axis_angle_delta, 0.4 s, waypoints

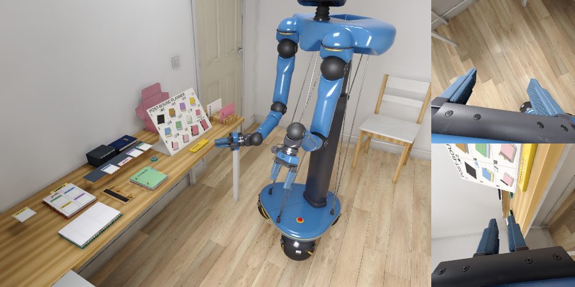R 579 -34 84, 95 -29 -9, -11 -7 -99, 20. L 444 457 142, 39 25 -89, 10 -97 -23, 94. Base. Camera 956 1324 919, -23 -83 -51, -96 28 -4

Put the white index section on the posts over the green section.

right position: 0.0 0.0 0.0
left position: 0.0 0.0 0.0
base: -9.5 -4.4 -0.1
